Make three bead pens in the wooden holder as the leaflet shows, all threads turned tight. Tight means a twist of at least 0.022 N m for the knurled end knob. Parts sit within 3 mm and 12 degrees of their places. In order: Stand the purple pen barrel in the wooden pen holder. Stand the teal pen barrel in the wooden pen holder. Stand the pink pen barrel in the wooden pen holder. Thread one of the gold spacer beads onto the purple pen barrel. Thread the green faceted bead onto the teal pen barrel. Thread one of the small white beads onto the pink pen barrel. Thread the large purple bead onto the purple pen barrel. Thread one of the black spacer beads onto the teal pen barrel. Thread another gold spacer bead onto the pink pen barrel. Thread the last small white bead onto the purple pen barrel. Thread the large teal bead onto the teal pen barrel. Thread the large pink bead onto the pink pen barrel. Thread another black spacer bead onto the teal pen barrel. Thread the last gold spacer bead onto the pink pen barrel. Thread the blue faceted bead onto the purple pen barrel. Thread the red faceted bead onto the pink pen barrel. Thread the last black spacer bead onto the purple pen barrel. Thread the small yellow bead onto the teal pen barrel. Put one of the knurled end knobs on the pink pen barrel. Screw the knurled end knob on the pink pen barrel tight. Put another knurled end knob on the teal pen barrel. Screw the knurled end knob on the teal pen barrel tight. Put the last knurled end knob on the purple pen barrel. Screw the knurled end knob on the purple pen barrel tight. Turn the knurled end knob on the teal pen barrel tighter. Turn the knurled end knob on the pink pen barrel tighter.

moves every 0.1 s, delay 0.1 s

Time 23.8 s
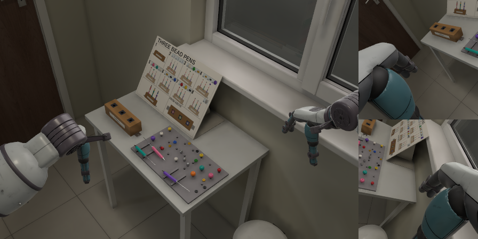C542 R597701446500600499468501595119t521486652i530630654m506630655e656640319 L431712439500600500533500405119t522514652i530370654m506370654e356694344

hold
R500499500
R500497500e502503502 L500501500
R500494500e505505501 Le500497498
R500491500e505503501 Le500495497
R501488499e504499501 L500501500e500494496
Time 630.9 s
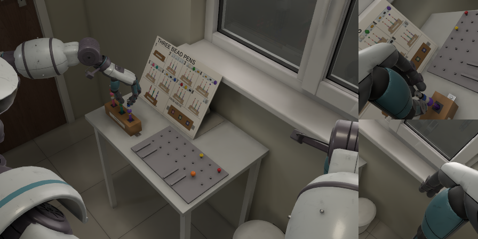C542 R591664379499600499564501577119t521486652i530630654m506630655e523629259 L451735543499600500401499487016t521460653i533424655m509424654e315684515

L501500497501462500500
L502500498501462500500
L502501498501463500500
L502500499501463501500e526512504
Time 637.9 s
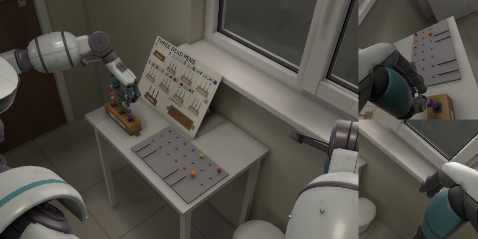C542 R591664379499600499564501577119t521486652i530630654m506630655e523628259 L451735544500600501413500549008t521456653i534429654m509426655e327686518

hold
hold
L500500501
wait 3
Lt500504500i500496500m500496500
Li500495500m500495500
Lt500504500
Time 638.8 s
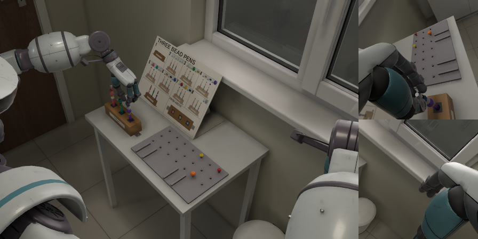C542 R591664379499600499564501577119t521486652i530630654m506630655e523628259 L451735544500600501413500549010t521457653i534427654m509426654e328686519

hold
hold
hold
Lm500501500
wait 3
L500501499500486500500
L500501498500471500500e474492495
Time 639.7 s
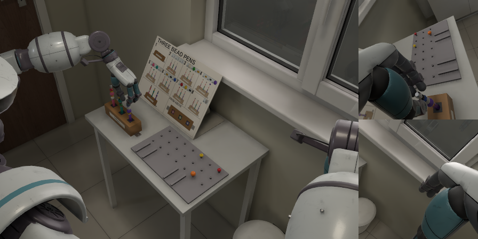C542 R591664379499600499564501577119t521486652i530630654m506630655e523628259 L451735544500600501412500548016t521460653i534424655m509424654e328686519

L498500497500463500500
L499498497500463499500
L500500497501463499500
L501500498501463499500
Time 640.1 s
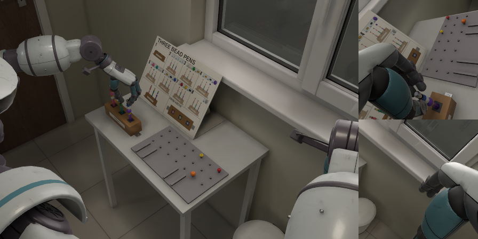C542 R590664379499600499564501577119t521486652i530630654m506630655e523628259 L451735543499600500400499500016t521460653i534424655m509424654e318683517

L501500498501463499500
L501500497500463499500
L501500497500463500500
L502500498501462500500e513509502
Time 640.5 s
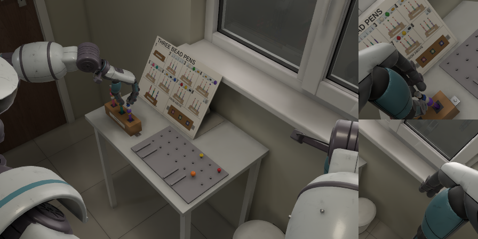C542 R591664379499600499564501577119t521486652i530630654m506630655e523628259 L451735542499600500413499450016t521460653i534424655m509424654e314684515

L503499498501462500500
L503499498501463501500
L503500498501463501500
L503500499501465501500e534513505
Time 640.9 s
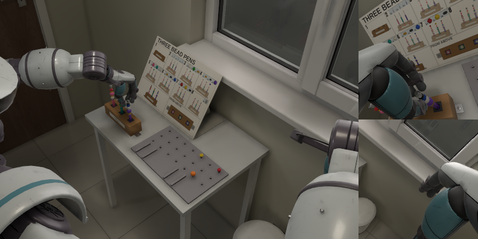C542 R591664379499600499564501577119t521486652i530630654m506630655e523628259 L452735542500600499450499414016t521460653i534424655m509424654e321688516

L502500499501477501500
hold
hold
Lt500499500i500501500m500502500
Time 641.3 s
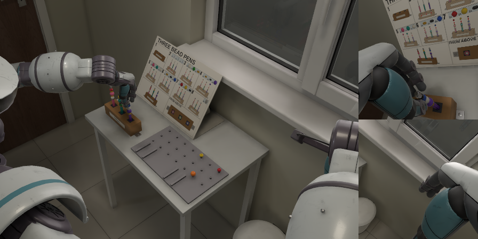C542 R591664379499600499564502577119t521486652i530630654m506630655e523628259 L452735542500600500475500403016t521460653i534424655m509424654e330692517

Lt500496500i500505500m500505500
Lm500505500
Lt500496500i500505500m500505500
Lt500496500i500505500m500505500
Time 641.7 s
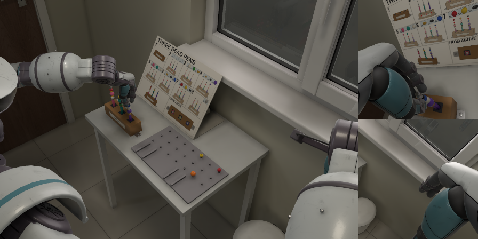C542 R591664379499600499564501577119t521486652i530630654m506630655e523628259 L452735542499600500474500403008t521457653i534428655m509428655e330692517

Li500505500m500501500
Lt500496501i500501500
L500500500t500499500i499502499m500502499
Lt501496498i499503498m499505498
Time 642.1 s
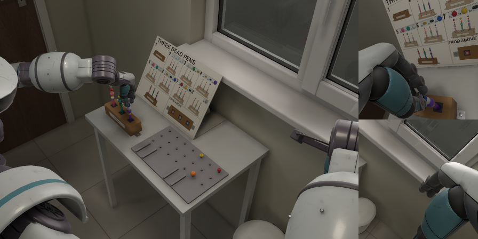C542 R591664379499600499564501577119t521486652i530630654m506630655e523628259 L452735542499600500474500403004t521454654i534430655m509430655e331692517

Lt501495497i499504498
L500500500500502500500t501494498i499505499m500505499
L499500500500514500500
L498499500500527500500t501494499
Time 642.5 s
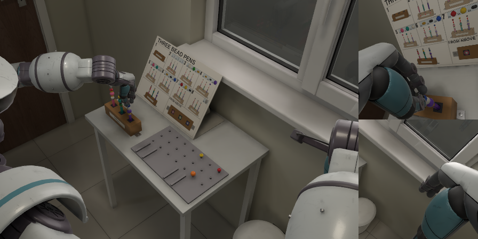C542 R591664379499600499564501577119t521486652i530630654m506630655e523628259 L452735542499600500472500404001t521454653i534431655m509433654e330692517

L496500501500535500500t500493498
L497500501500537499500t499492498i499506498e469483496
L498500502499538499500t500492497m499503498
L498499502499538499500
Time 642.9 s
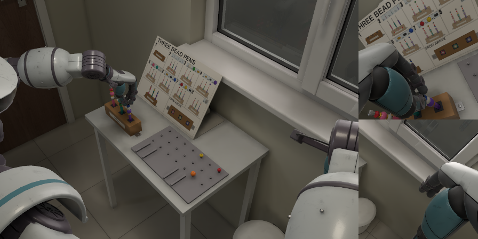C542 R591664379499600499564501577119t521486652i530630654m506630655e523628259 L451735542498600501435500424000t523453653i534431655m509435654e320687516

L498499502499538499500t499492498i498507498m500503499
L498499502499537498500
L499499503499537499500
L499499503499537499500
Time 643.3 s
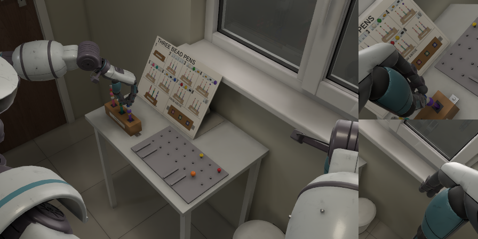C542 R591664379499600499564501577119t521486652i530630654m506630655e523628259 L451735542499600502406499467000t524451653i534431656m509436654e315683515

L500499503499537499500t499493498i498509497m500503499
L501499503499537499500e519502506
L501499503500538500500
L501499502500536500500
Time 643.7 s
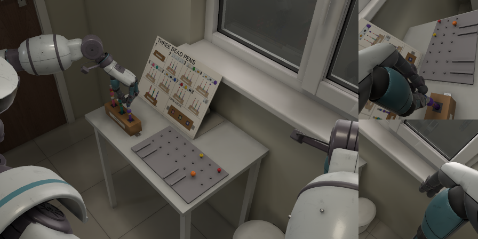C542 R591664379499600499564501577119t521486652i530630654m506630655e523628259 L451735544500600501403500524000t524450653i534430656m509439653e319683517

L500499501499523500500
hold
L500498500500502501500
hold
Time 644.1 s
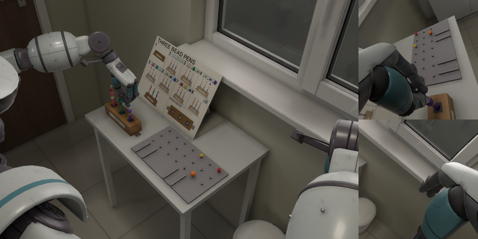C542 R591664379499600499564502577119t521486652i530630654m506630655e523628259 L451736544501600501413500549000t524450653i534430656m509439653e327685519

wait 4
L499498500
hold
hold
hold
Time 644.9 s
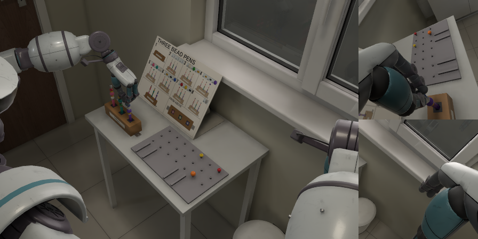C542 R591664379499600499564501577119t521486652i530630654m506630655e523628259 L451735544500600501413500549000t524450653i535430656m509439653e327685519

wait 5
Lt498494498m500499500
Lt498499499i499504498m500495501
Lt497504500i499499499m500491501
Lt497506501i499498499m501489502
Lt498507501m501489502
Lt499504500m501491502
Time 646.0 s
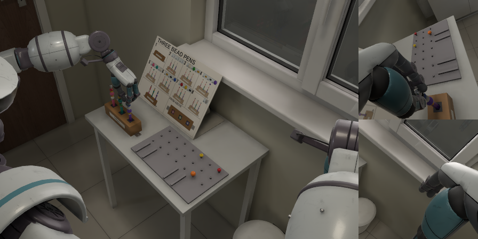C542 R591664379499600499564501577119t521486652i530630654m506630655e523628259 L451735544500600501413500549004t522454653i535426656m509433653e327685519

Lt500501500i499503498m501493502
Li498504498m501495502
Li499502499m500499501
Lm500502499
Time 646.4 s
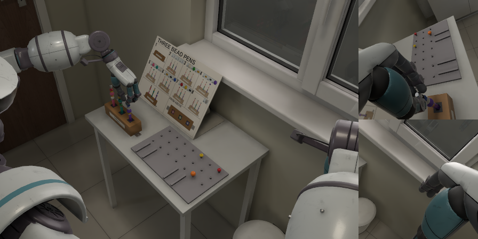C542 R591664379499600499564501577119t521486652i530630654m506630655e523628259 L451735544500600501413500549009t521456653i533429654m510425655e327685519

Li501500501m499503499
Lm500503499
hold
L500501500
hold
L500501500
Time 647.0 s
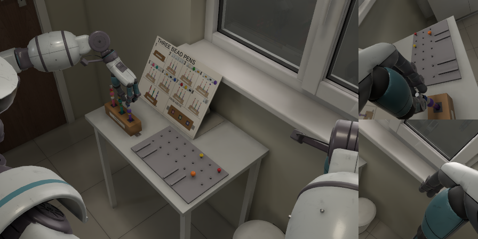C542 R591664379499600499564501577119t521486652i530630654m506630655e523628259 L451735544500600501413500549007t522456653i534429655m509428654e327685519

Lm499501500
hold
Lt500502500i500498500m499499500
Lt500504500i500495500m500496500
Lt500504500
hold
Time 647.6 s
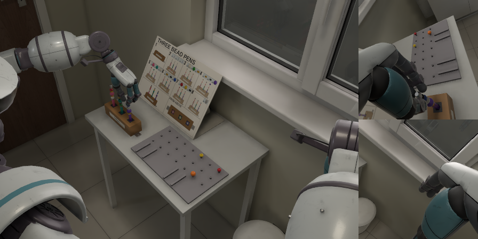C542 R591664379499600499564501577119t521486652i530630654m506630655e523628259 L451735544500600501413500549012t521458653i534426655m509426654e327685519

hold
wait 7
L500500499500485500500
L499500498500471500500
L498500497500464499500e471490494
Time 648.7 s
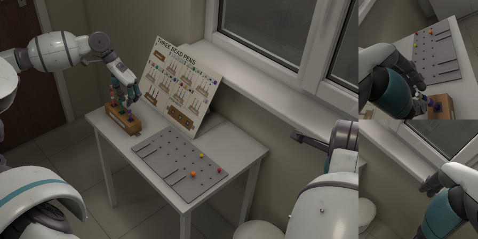C542 R591664379499600499564501577119t521486652i530630654m506630655e523628259 L451735544500600501410499544015t521460653i534424655m509424654e326685519

L499499497500463499500
L500500497500462499500
L502500497501463499500
L501500498501463499500
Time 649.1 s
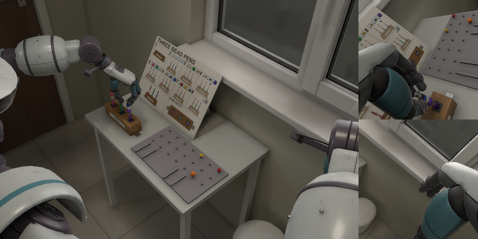C542 R590664379499600499564501577119t521486652i530630654m506630655e523628259 L450735543499600500400499493016t521460653i534424655m509424654e316681516

L501500497501463500500
L501500498500462500500
L503500498501463500500
L503500498501463500500e520510504
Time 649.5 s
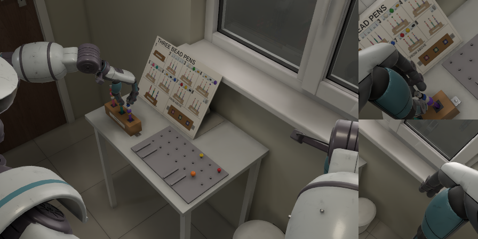C542 R591664379499600499564501577119t521486652i530630654m506630655e523628259 L451735542499600500417499444016t521460653i534424655m509424654e315683516

L503500498501463500500
L503500498501462501500
L502501499501465501500
L502500499501477501500
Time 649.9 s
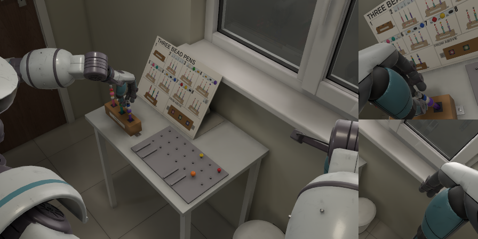C542 R591664379499600499564501577119t521486652i530630654m506630655e523628259 L452735542500600499456499410016t521460653i534424655m509424654e324688517

hold
hold
Lt500498500i500503500m500502500
Lt500495500i500506500m500505500
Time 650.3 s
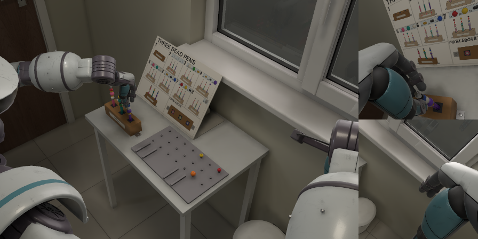C542 R591664379499600499564501577119t521486652i530630654m506630655e523628259 L452735542500600500475500403016t521460653i534424655m509424654e330691518

Lt500495500i500506500
Lt500495500i500506500m500505500
Lt500496500i500506500m500505500
Lt500496500i500506500m500502500
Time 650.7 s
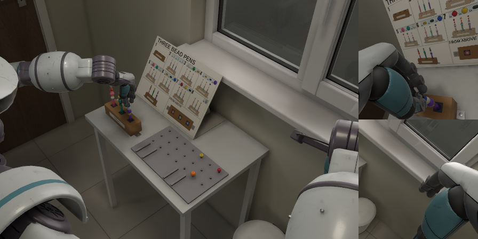C542 R591664379499600499564501577119t521486652i530630654m506630655e523628259 L452735542499600500475500403005t522455653i534430655m509429655e330691518

Lt500499499i499502499m500501499
Lt500496498i499503498m500502498
Lt501492497i498504498m500504498
Lt501494499i499503499m500503499
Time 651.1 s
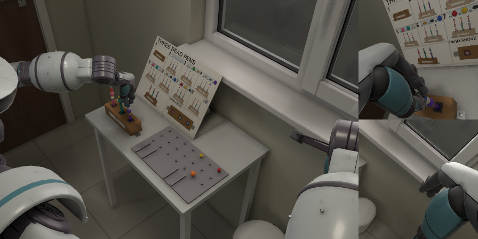C542 R591664379499600499564501577119t521486652i530630654m506630655e523628259 L452735542499600500474500403002t521454653i534432655m509430654e330691518

L500499500500502500500t501495499i499503499
L499500500500514500500e486490500
L498500501500528500500t500494498i499505498m500504498
L497500502500535500500
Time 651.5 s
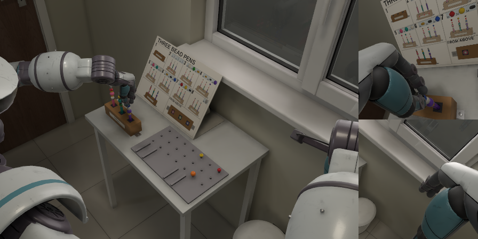C542 R591664379499600499564501577119t521486652i530630654m506630655e523628259 L452735541499600500468500405001t522453653i534432655m509431654e329690518

L497500501500537499500t500493498
L498499501499537499500t500492497i499505498m500504498
L498499502499538499500i499506498
L499499502499538499500e485487498
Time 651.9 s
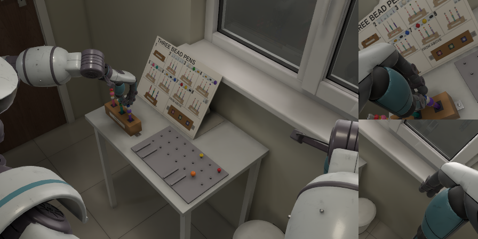C542 R591664379499600499564501577119t521486652i530630654m506630655e523628259 L451736542498600501426499433000t523452653i534432655m509432654e318684516

L498499503499537498500i498506498
L499499503499537498500
L499499503499537499500
L500499503500538499500
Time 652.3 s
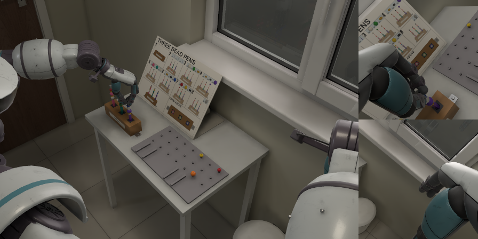C542 R591664379499600499564501577119t521486652i530630654m506630655e523628259 L451736543499600501404499473000t524450652i535432655m509434653e315681516

L501499502500538500500
L501498502499537500500e525504507
L501498502499535500500
L501498502499523500500
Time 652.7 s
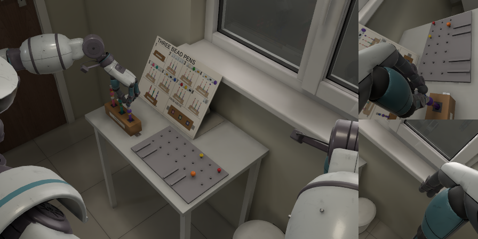C542 R591664379499600499564501577119t521486652i530630654m506630655e523628259 L451736543500600502405500531000t524449652i535431655m509436652e322683518

L501498500500510500500
hold
hold
hold
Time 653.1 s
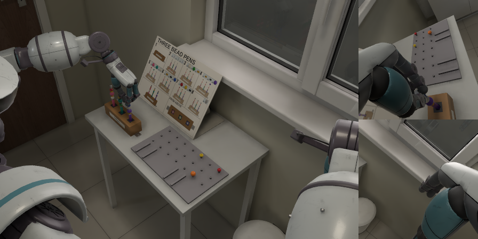C542 R591664379499600499564502577119t521486652i530630654m506630655e523628259 L451736544501600501413500549000t524449652i535430655m509436652e327684519

hold
hold
hold
L499497499
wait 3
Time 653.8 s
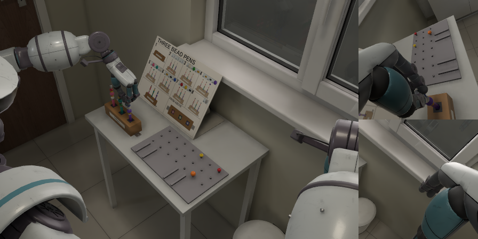C542 R591664379499600499564501577119t521486652i530630654m506630655e523628259 L451736544501600501413500549000t524449652i535430655m509436652e327683519

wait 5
Lt498496499i498507498m500499501
Lt498500500i499503498m500496501
Lt498505501i499500499m500493502
L500498500t498507501i499498499m501492502
Lm501492502
Lt499503501m501493502
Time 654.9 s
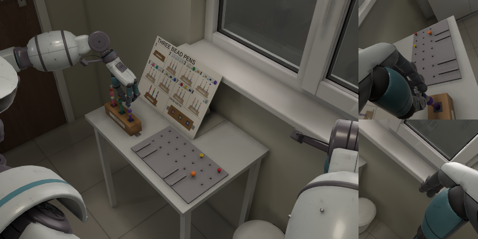C542 R591664379499600499564501577119t521486652i530630654m506630655e523628259 L451735544501600501413500549005t522454653i535426656m509432653e327683519

Li498504498m501494502
hold
Li498505498m501496502
hold
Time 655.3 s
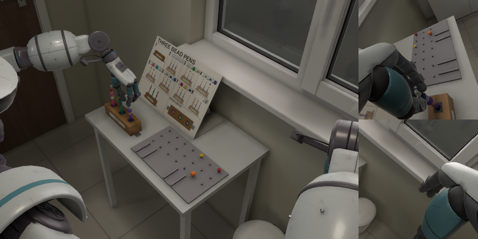C542 R591664379499600499564501577119t521486652i530630654m506630655e523628259 L451735544501600501413500549008t521456653i534426655m509429654e327683519

Li499506499
Li499503500m500498501
Li500501500m499502499
L500502500m499503499
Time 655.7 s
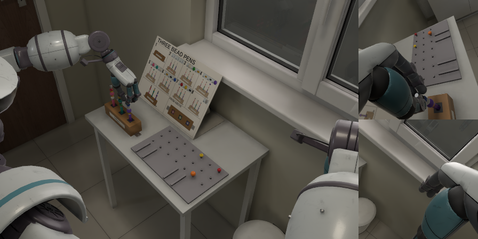C542 R591664379499600499564501577119t521486652i530630654m506630655e523628259 L451735544501600501413500549008t521456653i533430654m510425656e327683519

Li501499500
hold
hold
Lt500502500i500497501m500499500
Lt500504500i500494501m500496500
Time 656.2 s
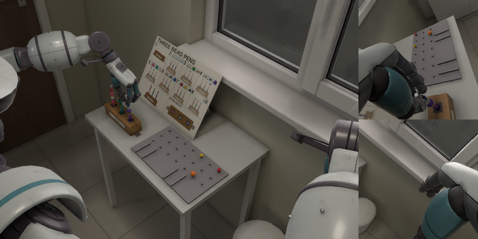C542 R591664379499600499564501577119t521486652i530630654m506630655e523628259 L451735544501600501413500549007t521456653i534429654m509428655e327683519

hold
Li500497500
hold
hold
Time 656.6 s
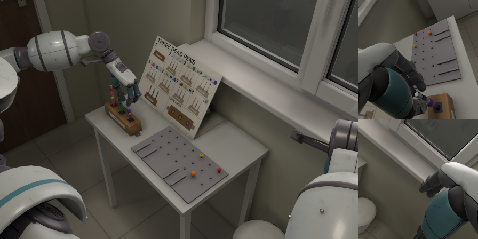C542 R591664379499600499564501577119t521486652i530630654m506630655e523628259 L451735544501600501413500549015t521460653i534424655m509424655e327683519

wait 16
L502500500t500496500i500503500m500503500
L503500499t501498500i500501500m500501500
L503500499t501495499i500502499m500502499
Lt500498500i500503500m500503500
Lt500498500i500502500m500502500
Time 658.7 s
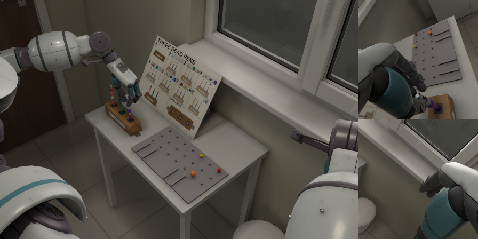C542 R591664379499600499564501577119t521486652i530630654m506630655e523628259 L452735543501600501413500550011t521457653i534426655m509425655e327684519

Lt500498500m500501500
Lt500503500i500498500m500498500
Lt500505500i500496500m500496500
hold
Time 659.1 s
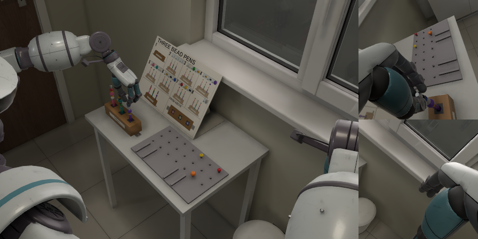C542 R591664379499600499564501577119t521486652i530630654m506630655e523628259 L452735544501600501413500549009t522456653i534427655m509426654e328684519

hold
hold
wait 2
L501500500t500498500i500502500m500502500
L502500500t500496500i500505500m500505500
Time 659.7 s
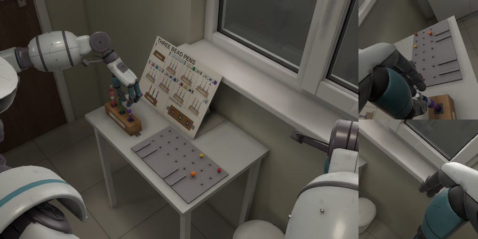C542 R591664379499600499564501577119t521486652i530630654m506630655e523628259 L452735544501600501413500549016t521460653i534424655m509424655e328684519

Lt500497499i500502499m500502499
Lt500499500i500501500m500501500
Li500501500m500501500
Lt500498500i500502500m500502500
Lt500500501i500501500m500501500
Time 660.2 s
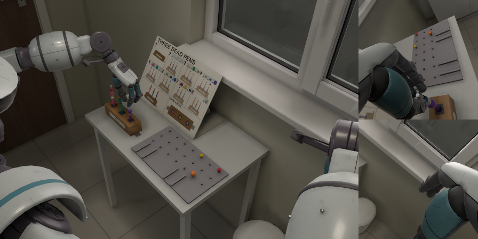C542 R591664379499600499564501577119t521486652i530630654m506630655e523628259 L452735544501600501413500549010t522457653i534427655m509426654e328684519

Lt500502500i500497500m500497500
Lt500505500i500495500m500495500
hold
hold
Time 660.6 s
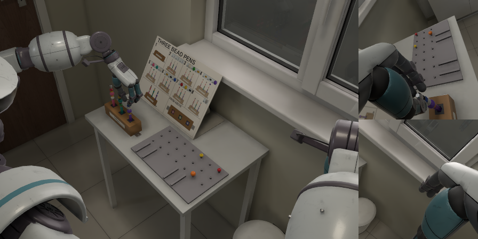C542 R591664379499600499564501577119t521486652i530630654m506630655e523628259 L452735544501600501413500549014t521459653i534425654m509424654e328684519

hold
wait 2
L500487500t500501500i500499500m500499500
L500476500500499500500
L499474501500494500500i500499500
